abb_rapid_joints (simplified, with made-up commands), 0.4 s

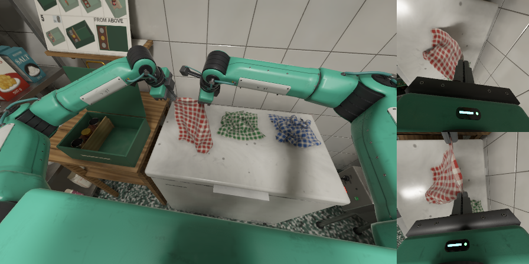R joints 90 16 -89 97 -111 73 -9, 620 73 247, 38 24 -89, 92 0 39, 2. L joints 67 48 -60 112 -111 83 144, 617 195 249, 38 -24 -89, 92 -1 39, 2. Torso joints 720. Base. Head 9 52. Camera 131 13 654, 61 9 -79, 15 -99 0
T_ROB_R: MoveAbsJ [90.1,16.1,-89.3,97.4,-110.8,73.3,-8.6], v10, fine, tool0;
T_ROB_R: g_MoveTo 1.8;
T_ROB_L: MoveAbsJ [67.4,48.3,-60.0,112.2,-111.0,82.8,143.8], v10, fine, tool0;
T_ROB_L: g_MoveTo 1.7;
Set_torso [719.8];
Set_base [0.0,0.0,0.0];
Set_head [8.6,51.6];

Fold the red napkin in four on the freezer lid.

T_ROB_R: MoveAbsJ [89.3,15.9,-89.4,95.0,-110.1,72.4,-11.3], v30, fine, tool0;
T_ROB_R: g_MoveTo 3.4;
T_ROB_L: MoveAbsJ [67.2,47.0,-60.4,109.6,-111.2,82.3,142.5], v30, fine, tool0;
T_ROB_L: g_MoveTo 3.4;
